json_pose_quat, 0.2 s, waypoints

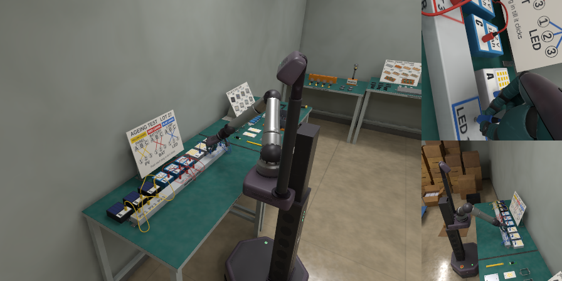R 556 -192 73, 26 -28 -92, 77 64 2, 0, tips 15 36 124, 16 57 126, 7 44 64, -10 43 57, -21 41 51. Base. Camera -325 1212 1040, 47 -75 -47, -85 -53 0
{"arm": {"position": [0.556, -0.192, 0.073], "rotation": [0.179, 0.416, 0.888, -0.073], "gripper": 0.000, "thumb": [0.015, 0.036, 0.124], "index": [0.016, 0.057, 0.126], "middle": [0.007, 0.044, 0.064], "ring": [-0.010, 0.043, 0.057], "little": [-0.021, 0.041, 0.051]}, "base": [0.000, 0.000, 0.000]}

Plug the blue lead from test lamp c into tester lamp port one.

{"arm": {"position": [0.556, -0.193, 0.068], "rotation": [0.177, 0.416, 0.889, -0.074], "thumb": [0.019, 0.063, 0.112], "index": [0.021, 0.030, 0.112], "middle": [0.006, 0.045, 0.062], "ring": [-0.010, 0.043, 0.056], "little": [-0.021, 0.042, 0.052]}}
